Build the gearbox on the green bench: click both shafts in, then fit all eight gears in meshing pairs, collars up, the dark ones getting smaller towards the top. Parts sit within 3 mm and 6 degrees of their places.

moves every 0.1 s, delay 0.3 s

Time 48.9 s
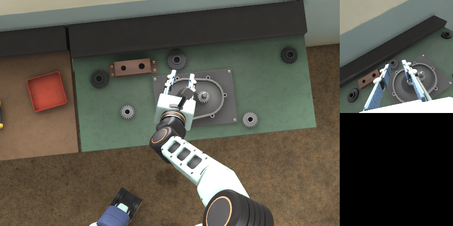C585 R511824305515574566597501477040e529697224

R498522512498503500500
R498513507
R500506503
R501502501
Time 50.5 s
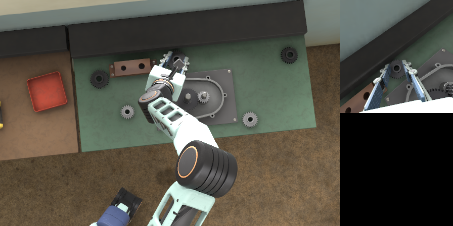C585 R508849322522578558594499466040e519719243

hold
R500499500500500500500
hold
hold
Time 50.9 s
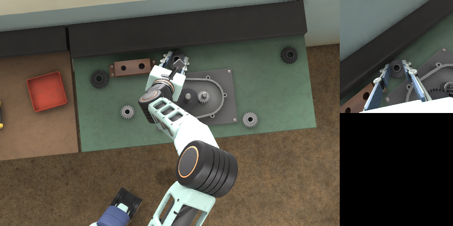C585 R508849322521578558594500466037e519719243

hold
hold
hold
hold
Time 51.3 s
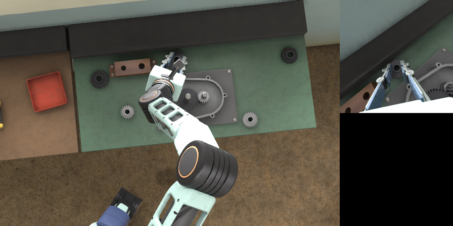C585 R508849322522578558594500466027e519719243

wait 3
R500493500
R500486499e496485497
R501475496500499500500e496474493
R501465491500498500500
R503456483500497500500
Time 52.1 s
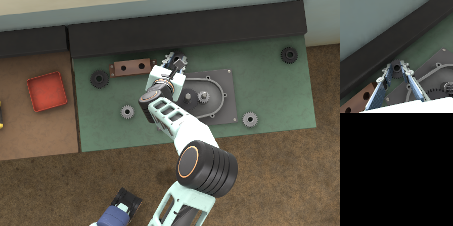C585 R508849322522578558594500466027e519719243

R504453476500495500500
R507456470500493500500
R508462464500491500500
R510475458500488500500
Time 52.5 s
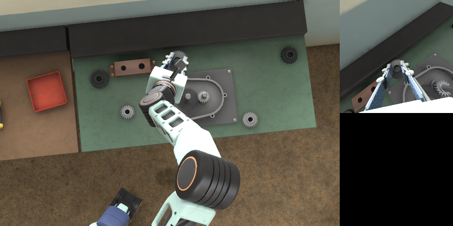C585 R509834318520578559595500468027e519704237

R512486455500485500500
R512496463500483500500
R511501473500484500500
R507506485500490500500
